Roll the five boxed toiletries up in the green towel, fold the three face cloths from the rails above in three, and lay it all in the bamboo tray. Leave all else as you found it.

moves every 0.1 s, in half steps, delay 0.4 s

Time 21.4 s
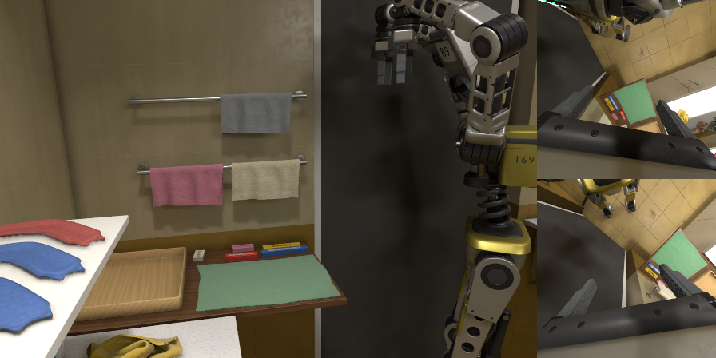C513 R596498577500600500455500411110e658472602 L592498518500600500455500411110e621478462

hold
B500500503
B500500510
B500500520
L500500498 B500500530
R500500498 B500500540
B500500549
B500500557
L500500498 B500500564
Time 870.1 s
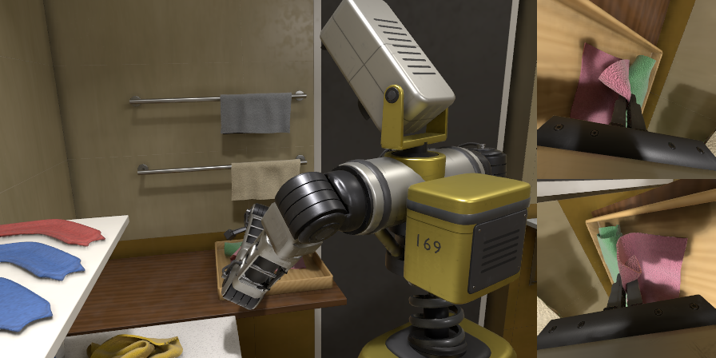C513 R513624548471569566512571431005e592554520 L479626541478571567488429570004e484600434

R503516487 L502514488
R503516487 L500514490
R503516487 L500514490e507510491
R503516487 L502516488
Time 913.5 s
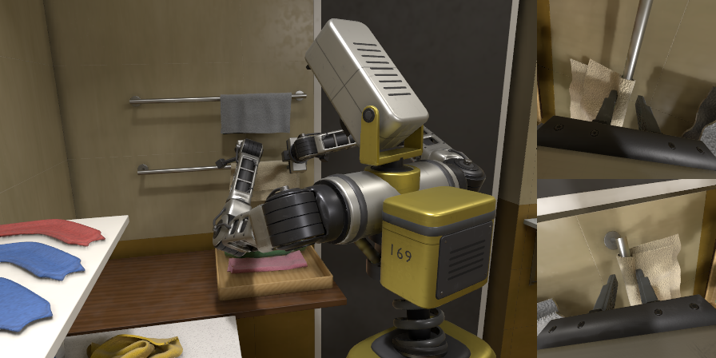C513 R515562580481535592507594466032e597531530 L473562573479535591494406535034e476584465

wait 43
L501494498
R501496498 L501496498
R501498498 L502498497503500500497
R501500496 L501500496
R501502496503500500497 L501500496502500501497
R501504496 L501502496
R501506496500500500497 L501504496502500501497
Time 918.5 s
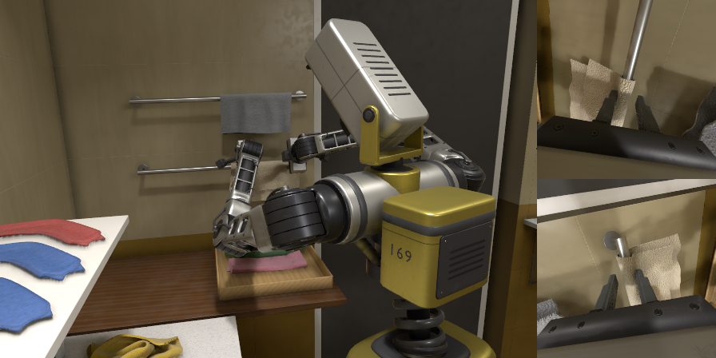C513 R515562580481535592506594466031e597531530 L473562573479535591494406534033e476584464

R501508496500500500500 L500506497
R501508496500500500497 L501506498500500500497
R501508496 L501508498
R501508498500500500503 L500508497500500500503
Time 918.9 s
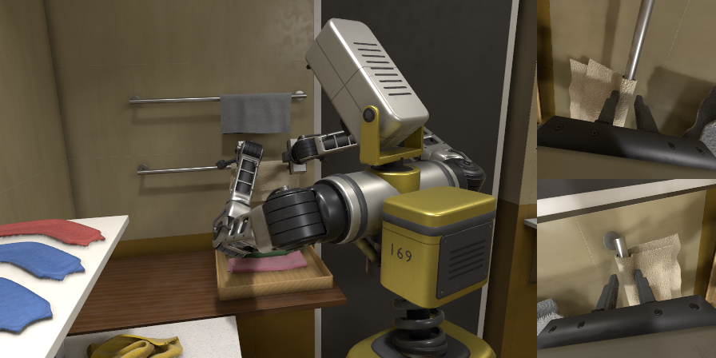C513 R515562580481534592506594467027e597532530 L474563573478534592494406534027e476585464

R501510498 L500508497
L500506497
R500506497498500499497 L500504500
R499506502 L499504502498500499497
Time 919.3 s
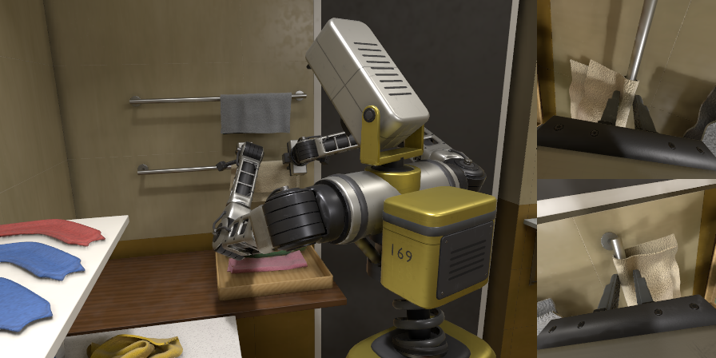C513 R516563579481534592506594467024e597532530 L474563572478533592494406533025e476586463

R498510506 L499504504498500499509
R498512509 L499508507
R498512512 L499506507
R498512512 L499506507
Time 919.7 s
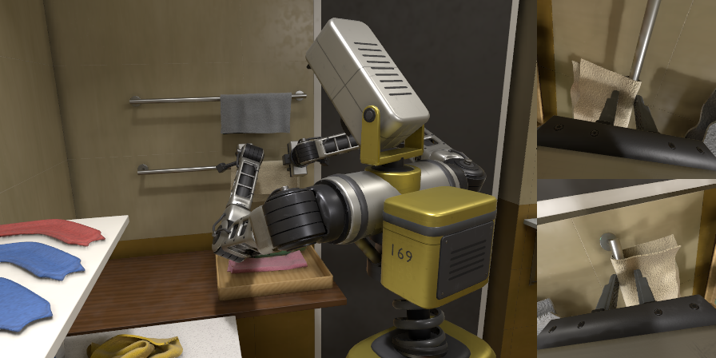C513 R516563579481533592506594468026e597532530 L474564572478533592494406533028e476587463

R498512512 L497506507
R498512509 L498506506
hold
hold
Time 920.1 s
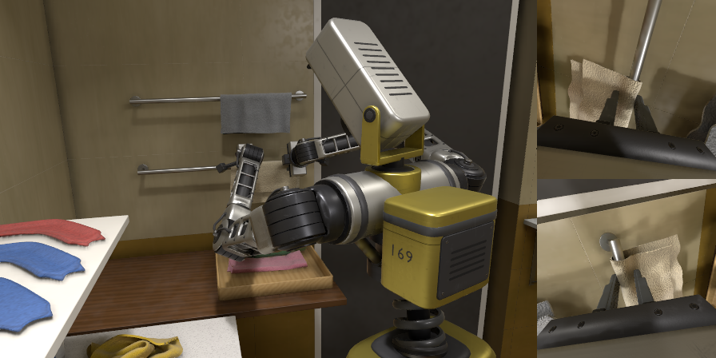C513 R515564581481533592506594468026e597533530 L474564573479533592494406533027e476586463

R498508499498500499497 L499504502498500499497
hold
hold
R498510499497500500497 L500506500497500500497
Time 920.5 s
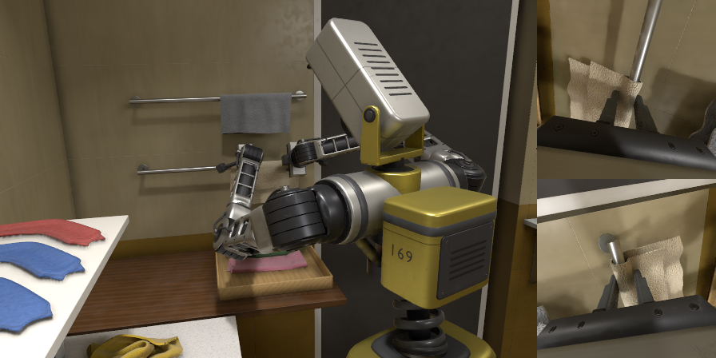C513 R515565583481533592506594468026e597534530 L473565573479533592494406533027e476586464

hold
R498510499497498498497 L500508500498500499497
R498510499497498498500
L500510500497500500497
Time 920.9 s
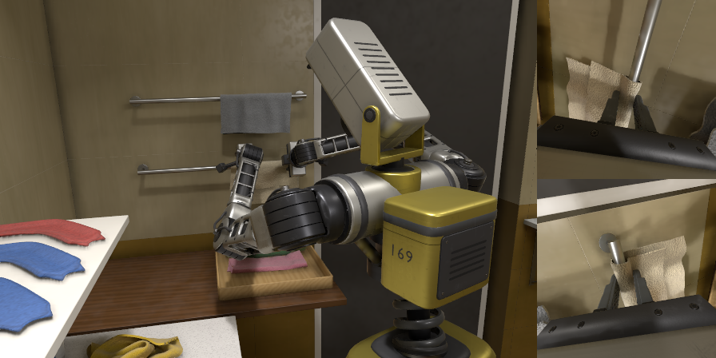C513 R515564583481532593506595468024e596534530 L473564574479533592494406532025e476586464

hold
hold
hold
hold
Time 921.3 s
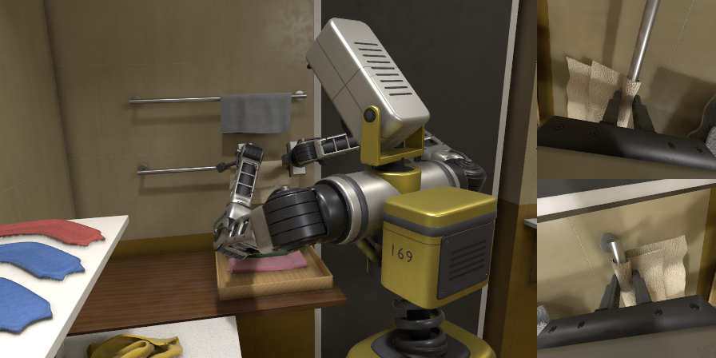C513 R515564583481533593506595468022e597534530 L474564574479532592494405532021e476586464

hold
L500510500
R500508500 L499508502
L499506502
R499506502497500500497e497492498 L499504502
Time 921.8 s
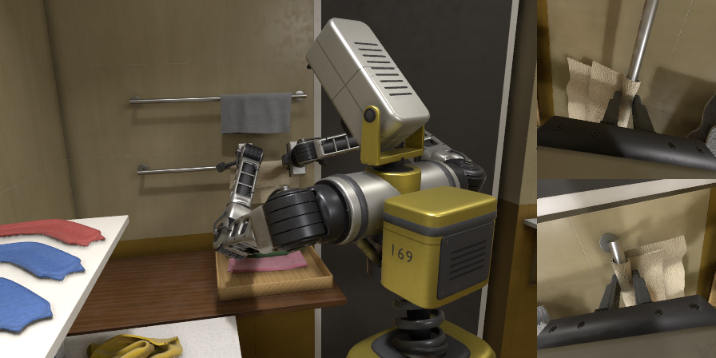C513 R515564583481533593506595468022e597534530 L473564574478532592495405532020e476586464

R499504502e497492498 L499502502
R499502502 L498500503
R499502502498500499500
hold
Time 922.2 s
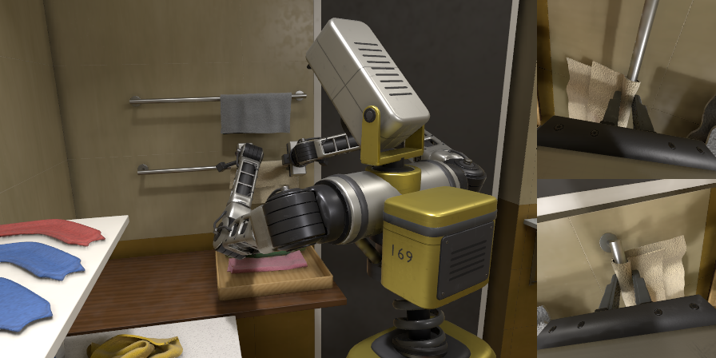C513 R515564583480533592506594468021e597534530 L473564574479533592495406533020e476586464

hold
hold
hold
hold
R499500502 L500498503
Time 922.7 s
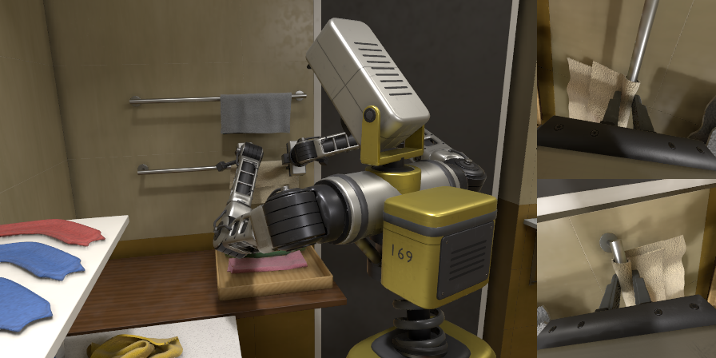C513 R515564583481534592506594467021e597532530 L473564574479534592494406534020e476585464

R499498504500500500506 L499496504501498498507
R499494504 L499492504
R499492504 L499492504500500500500
R498494499 L500494500
R501494496 L501494498
R501494493
R502494491 L501494496
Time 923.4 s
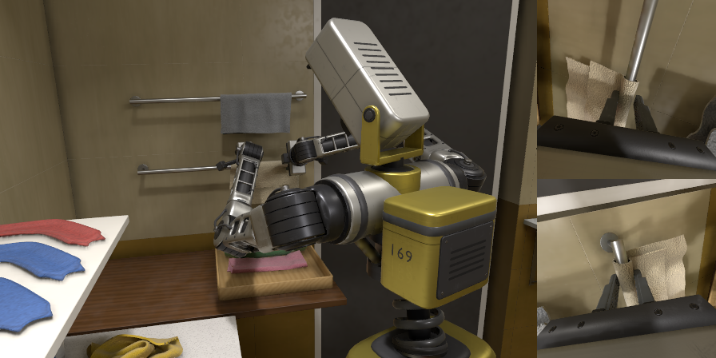C513 R515563583481534592506594467027e597532530 L473563574478534591493406533028e476584465

R503492490 L502492494
R503492490 L502492494
hold
hold
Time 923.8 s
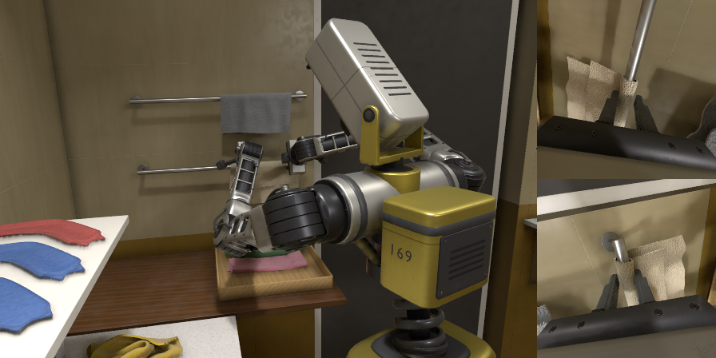C513 R515563583481534592506594467027e597532530 L473563574478535591494406534028e476584465

R501496498500500500497 L501496498502500501497
hold
R500494500502500501497 L501494498503500500497
hold
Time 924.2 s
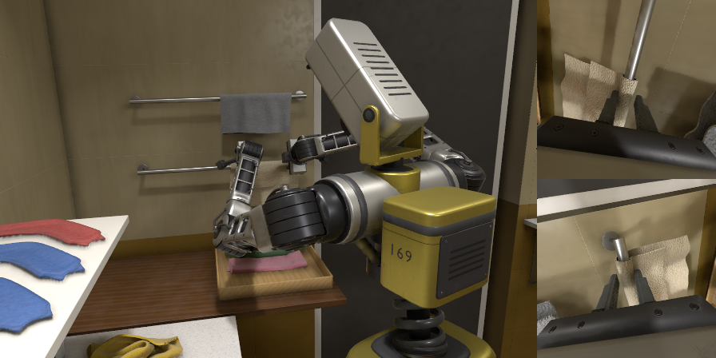C513 R515562581481534592506594467028e597531530 L473563574478535591494406534028e476584464

R500494500503500500497 L501492498502500501497
hold
R500492500502500501497
hold
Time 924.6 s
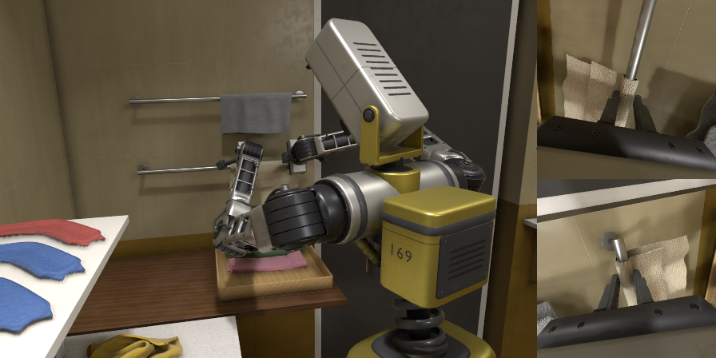C513 R515563581481535592506594466024e597531530 L473563573478535591493406534025e476584464

hold
hold
hold
hold
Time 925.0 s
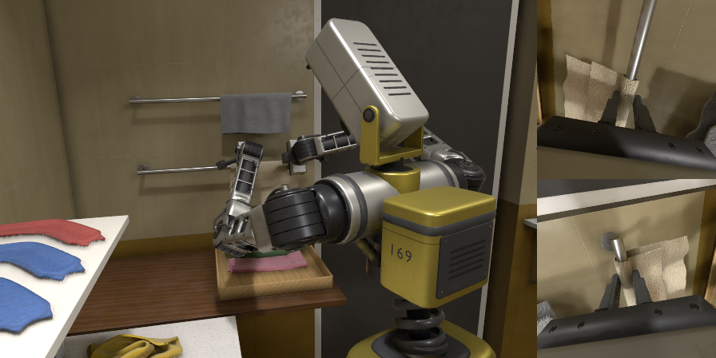C513 R515563581481535592507594465022e597531530 L473563573478535591494406535024e476584464

R502492501504500501500
hold
hold
hold
hold
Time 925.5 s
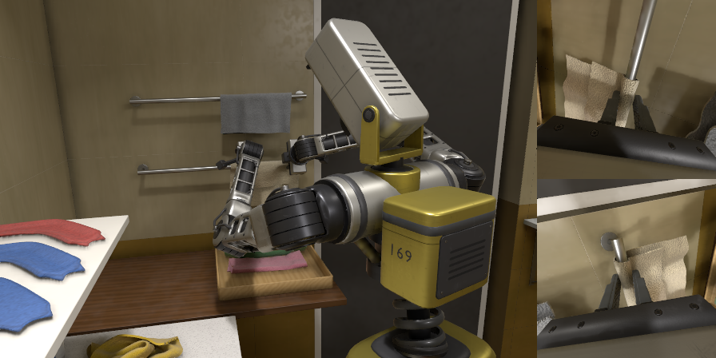C513 R515563581481535592506594465022e597531530 L473563573478535591494406535024e476584464

hold
hold
hold
hold
hold
hold
R502492501502500501497
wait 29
R500492500 L501494498
R500494500 Le506506499
R501496498 L501496498503500500497
R501498498 L501498498
R501498498503500500497 L501498496
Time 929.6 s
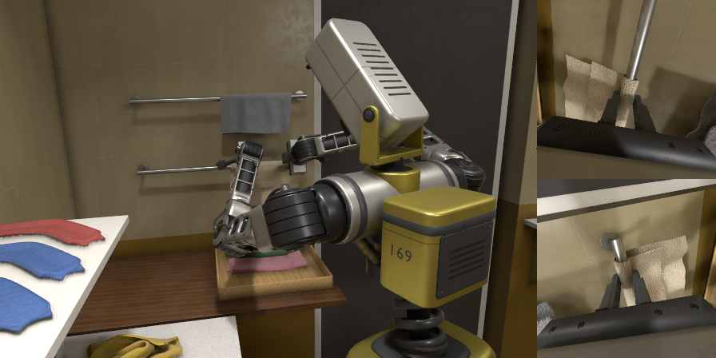C513 R515563581480535591506594465021e597531530 L473563573478535591494406535024e476584464

R501500496 L502500494502500501497
R502498494 L502500494
R502498491 L502498494502500501497
R503498490 L502496491
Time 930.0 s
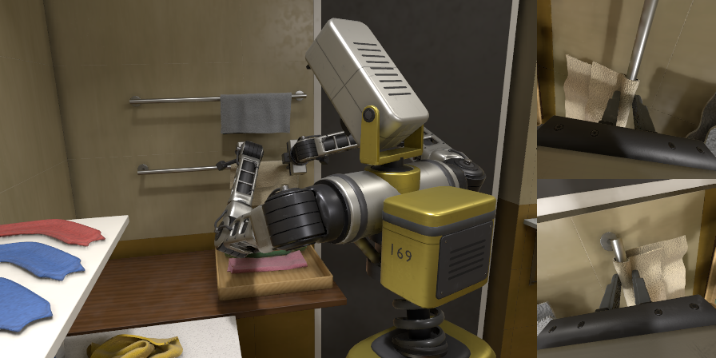C513 R515563581480535592506594466020e597532530 L473563573478535591493406534022e477585464

R503498490 L502496491
R502498488 L502496491
R500498490 L502496491500500500497
R500498490 L501496493
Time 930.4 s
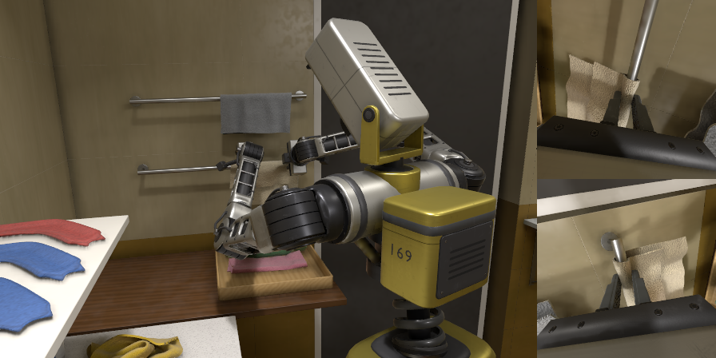C513 R516563580481534592506594467020e597532530 L474563572478534592494406533020e476586464

R502498494500500500497 L501498496500500500497
R502498494 L501502496
R502498494500500500497 L501500493500500500497
R502498494 L501498493
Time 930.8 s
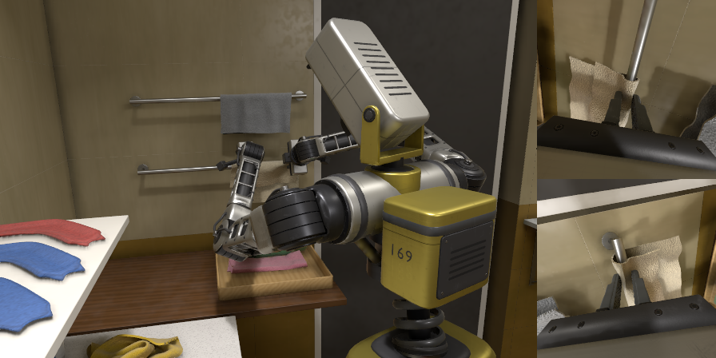C513 R516562578480534592506594467018e597531530 L474562570478533592494406533017e476587463

R501498496500500500497 L502498494500500500497
R499498494 L502500494
R501498493500500500497 L501500493498500499497
R501496493 L499498494
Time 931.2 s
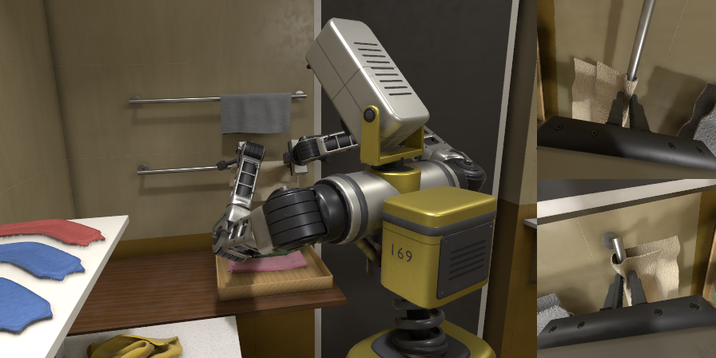C513 R516562577480533592506594467013e598531530 L474562569478533592494406533011e476587462

R501498496500502500497 L500498497
L501498498
R500500500
L500500500500500500507
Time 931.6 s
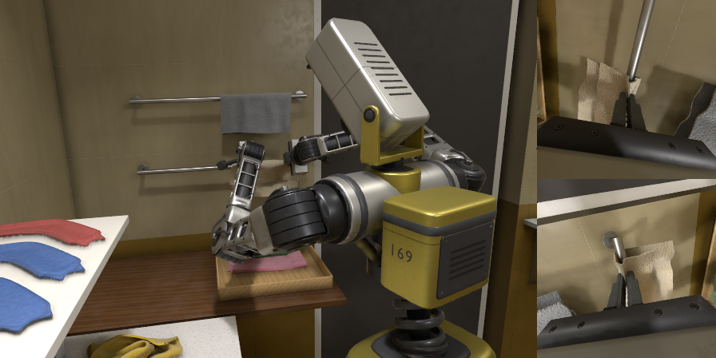C513 R516562576480533592506594467005e598531530 L475562568478534592494406533004e475588462

hold
R500500500500500500507
hold
hold
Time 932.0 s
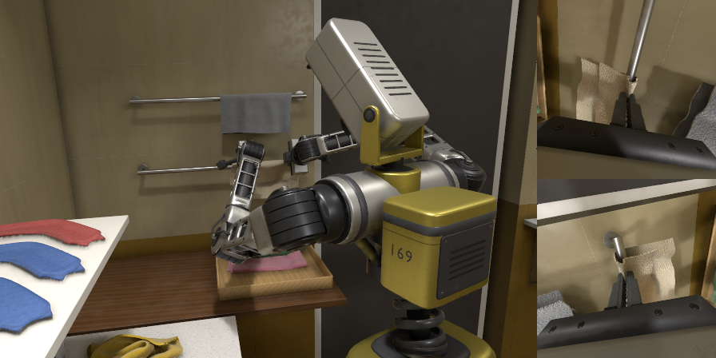C513 R516561575481533592506594467004e598530529 L475561567478534592494406533004e475588462

hold
hold
hold
hold
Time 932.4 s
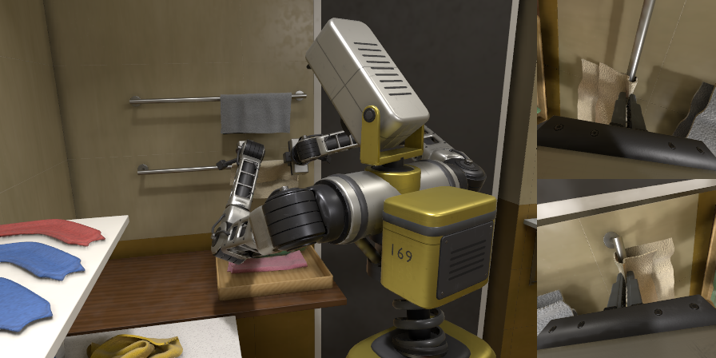C513 R516561575481533592506594467004e598530529 L475561567478534592494406533004e475588462

hold
hold
hold
hold
Le491494498
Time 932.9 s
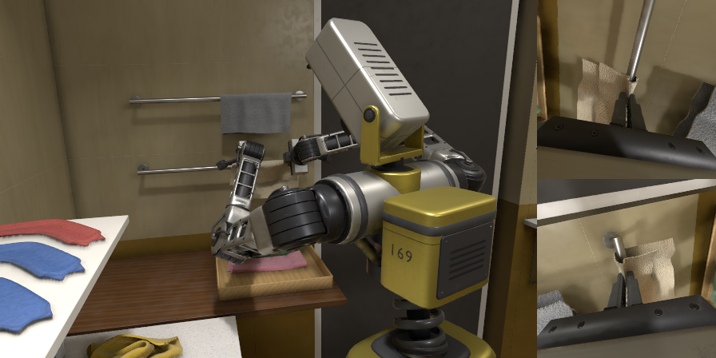C513 R516561575481533592506594467004e598530529 L475561567478534592494406533004e475588462

Le473484492
Le459472488
L500498500e456466488
Le459464488
Le468470489
hold
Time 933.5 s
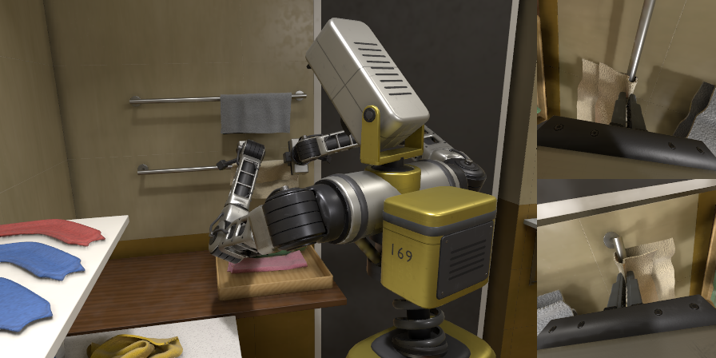C513 R516561575481533592506594467004e598530529 L475562567478534592494406533004e473586461

hold
L500500500
hold
hold
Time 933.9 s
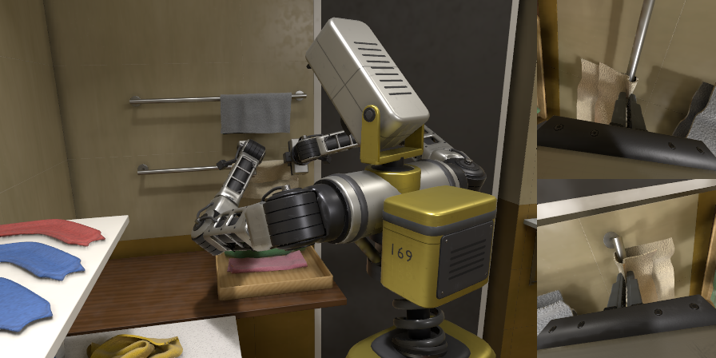C513 R516561575481533592506594467004e598530529 L475561567478534592494406533004e464579459

R502498494500498500504 L501498496500500500504
R503496490 L503496490
R504494483 L504494483
R503492477497500500500 L505494478
R504492473 L503494474
R505492471e501486496 L505494471
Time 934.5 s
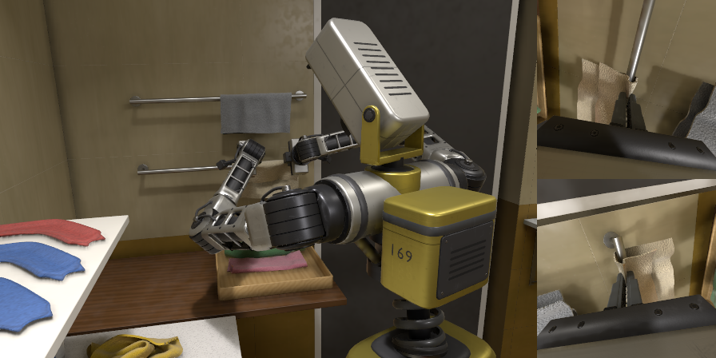C513 R517561574480533592506594467004e598530529 L475561567478534592494406533004e464579459

R506496467 L505496468
R506498467498500499500 L506498467499500502500
R507498465497500500500 L506498467497500500500
R507498462496500499500 L506500464496500499500
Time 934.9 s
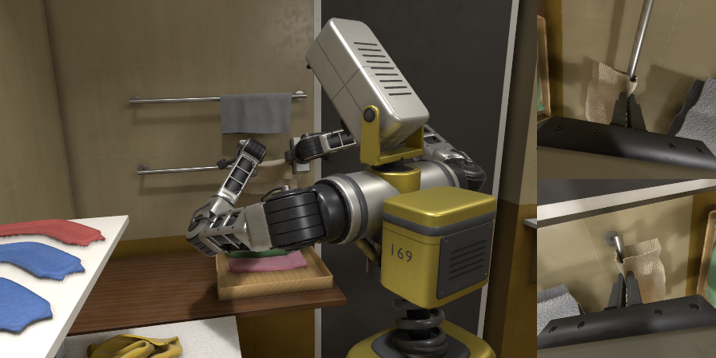C513 R517560570480534592506594466004e599529529 L476560563478534592494406533004e462580457

R507500459 L508500461496500499500
R507500459496500499500 L507500459496500499500
R507500459 L507500459496500499500
R508500461496500499500e495488493 L507500459496500499500
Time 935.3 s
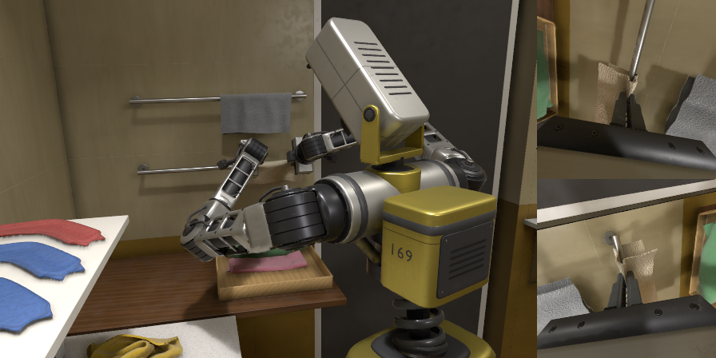C513 R519559563480535591506594465004e599527528 L477559556478534591494406534004e460581454

R507502459496500499500 L507502459496500499500
R507504459494500498500 L507504459493500499500
R504508460493500499500 L504510460493500499500
R502514458491500498500 L504516460491500498500
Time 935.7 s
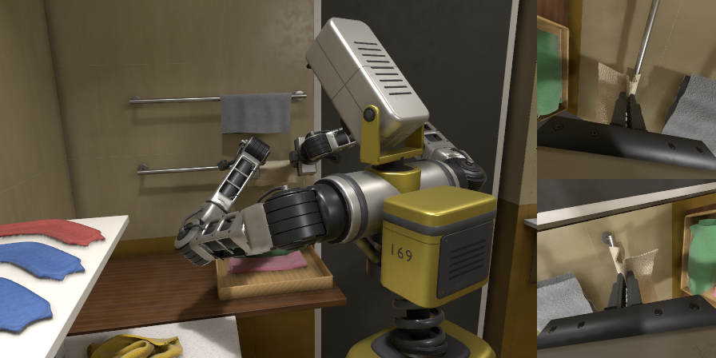C513 R520559554480538590507593463004e598526528 L478559547479537590494407537004e457582450

R500522459490500497500 L500522459491500498500
R500526459491500498500 L500526459488500498500
R498530460491500498500e478492493 L498530460488500498500
R498530460490500497500e477478487 L499530463491500498500
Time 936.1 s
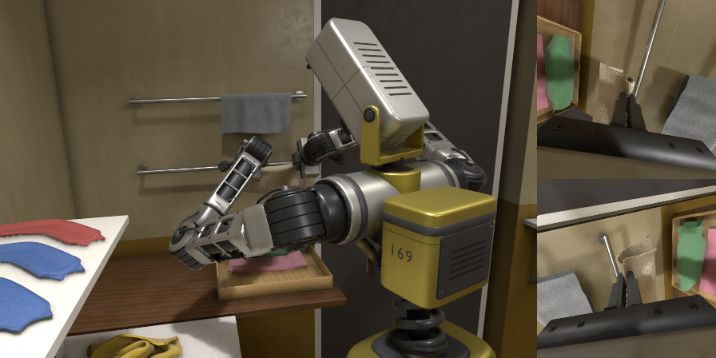C513 R522560544480542588507591458004e596524527 L480561537479542588493409541004e454584446

R500530462488500498500e480474484 L499530463490500497500
R502530463488502498500e480482487 L499530463488500498500
R502532466487502497500e481494492 L500534464487500497500
R500534464487500497500e480504497 L502534466487500497500
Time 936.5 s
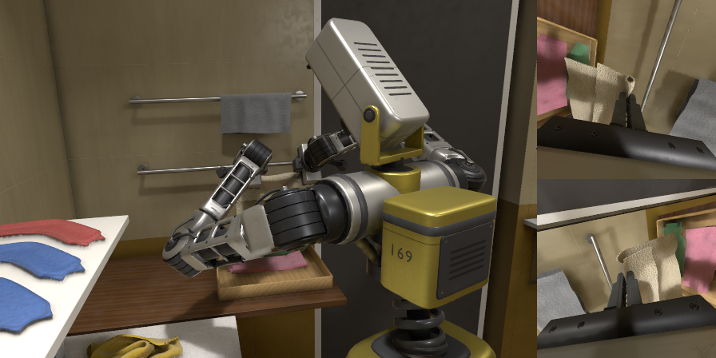C513 R521566536481548585509588453004e591523525 L480566528479548585492412548004e452586441

R500536464487500497500 L502536466487500497500
R500536464488500498500 L500536464488500498500
R500538464487500497500e481504495 L499538466488500498500
R499540466487498497500e480492489 L501540467487500497500
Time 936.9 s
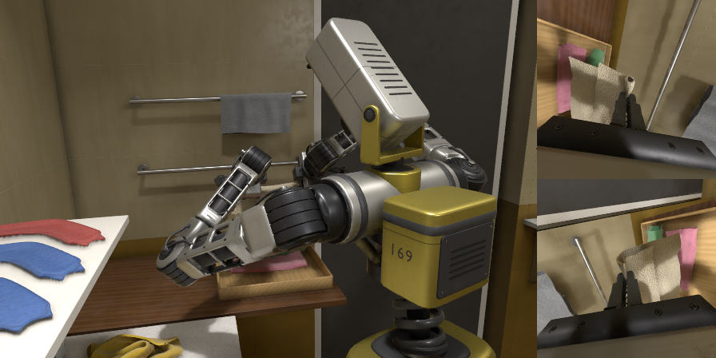C513 R522573528482556581510583445004e587521524 L479573520480555581490417554004e450588436

R501542467488500498500e478502493 L501542467487500497500
R502542468488500498500e478514498 L501542467488500498500
R502544468487500497500 L501546470487500497500
R501544470487500497500 L500546472487500497500
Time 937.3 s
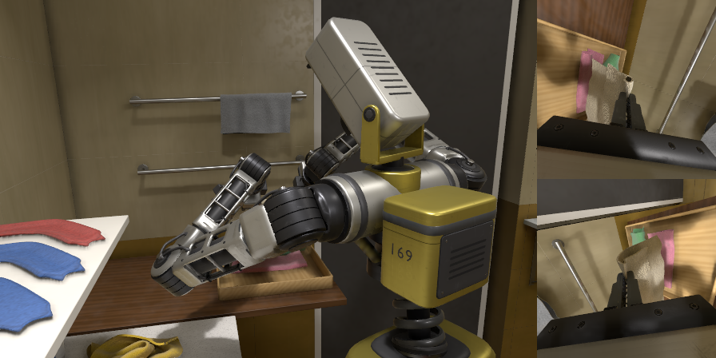C513 R521581520483563576511578438004e582522522 L480581513481562576489422561004e449591430

R500544472488500498500 L500544474488500498500
R500538477491500498500 L500538477490500500500
R501530483491500498500 L501530483493500499500
R502520488 L500520487494500498500
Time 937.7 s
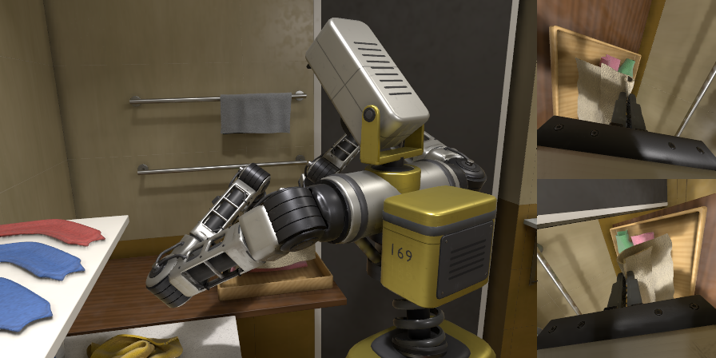C513 R522589514484569571512573432004e578525522 L480589507482568571488427567004e448593425

R499510494 L501510493
hold
R500500500
hold
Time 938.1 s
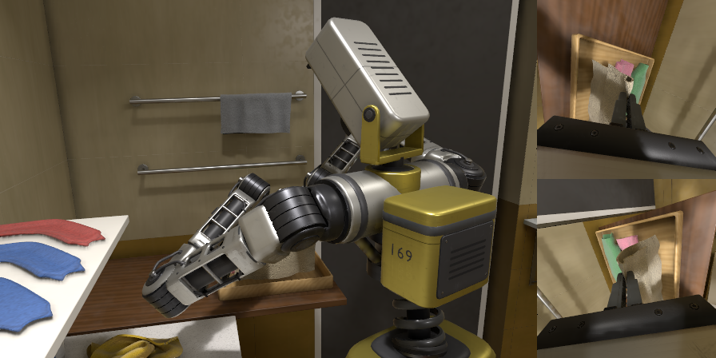C513 R522597509485574566513567427004e575530523 L480597502483573566488432572004e448595420

hold
hold
hold
hold
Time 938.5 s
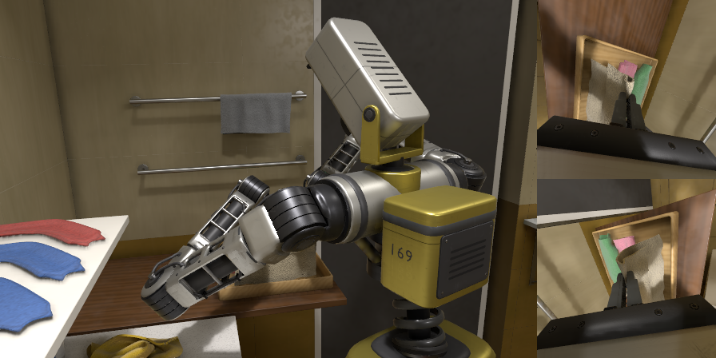C513 R522598508485574565513567427004e574530523 L480599501483574565487433573004e448595419

hold
hold
hold
hold
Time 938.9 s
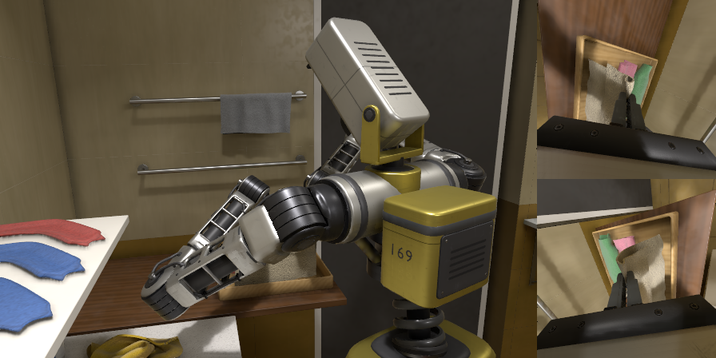C513 R522598508485574565513567427004e574530523 L480599501483574565487433573004e448595419

hold
hold
hold
hold
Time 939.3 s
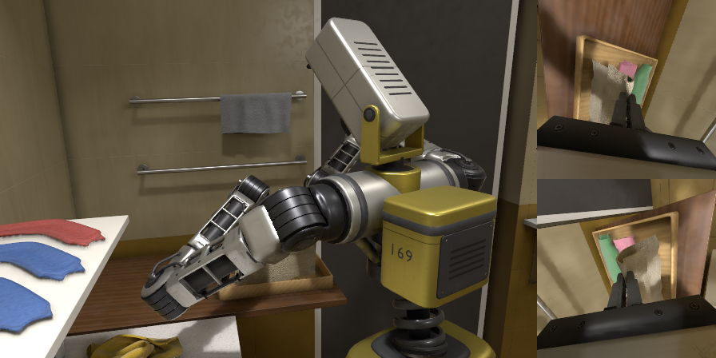C513 R522598508485574565513567427004e574530523 L480599501483574565487433573004e448595419

hold
hold
hold
hold
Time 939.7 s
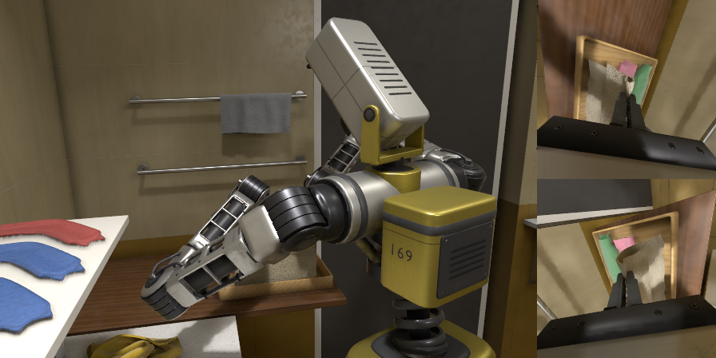C513 R522598508485574565513567427004e574530523 L480599501483574565487433573004e448595419

hold
hold
hold
hold
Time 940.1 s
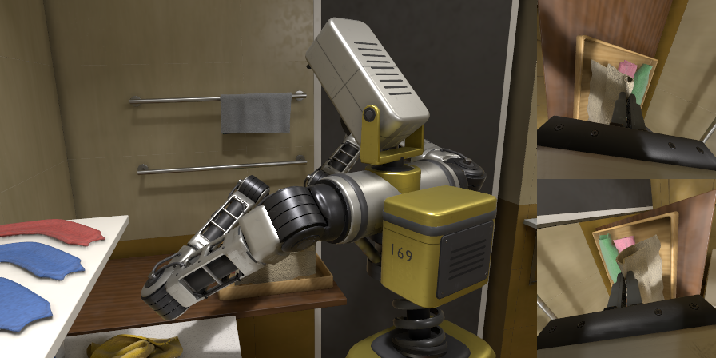C513 R522598508485574565513567427004e574530523 L480599501483574565487433573004e448595419

hold
hold
hold
hold
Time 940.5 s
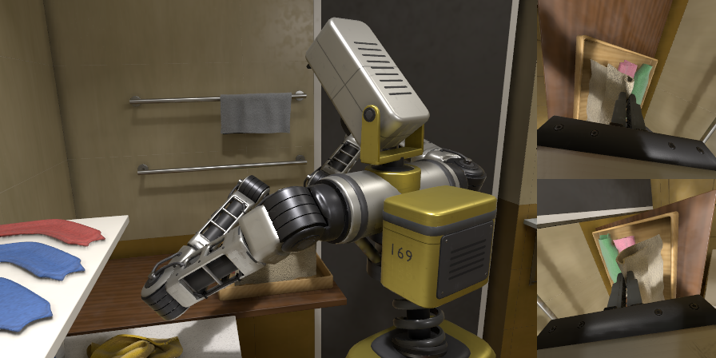C513 R522598508485574565513567427004e574530523 L480599501483574565487433573004e448595419

hold
hold
hold
hold
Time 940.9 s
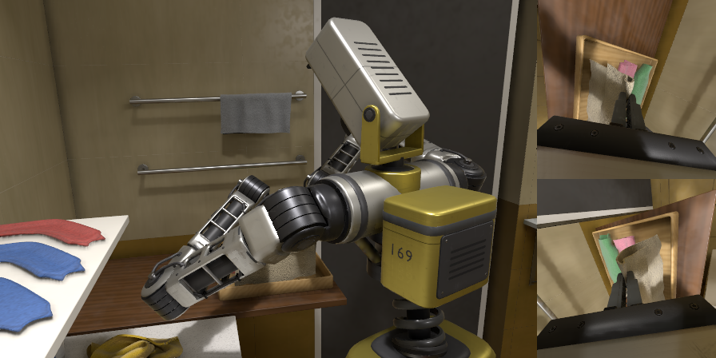C513 R522598508485574565513567427004e574530523 L480599501483574565487433573004e448595419

hold
hold
hold
R500506500 L500506500
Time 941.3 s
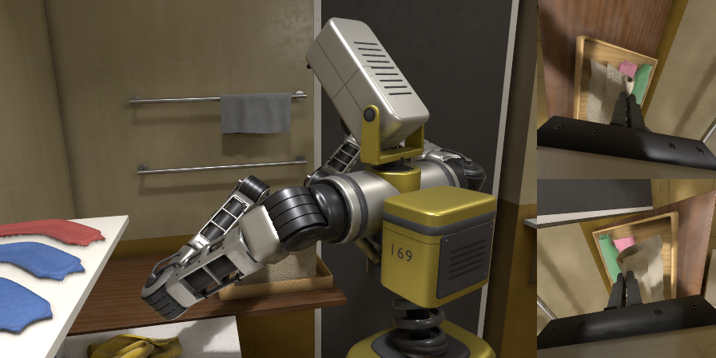C513 R522598508485574565513567427004e574530523 L480599501483574565487433573004e448595419

R499510502 L500510500
R499516502498500499500 L499514502
R499520502 L499518502497500500500
R498520503497500500500 L498520503
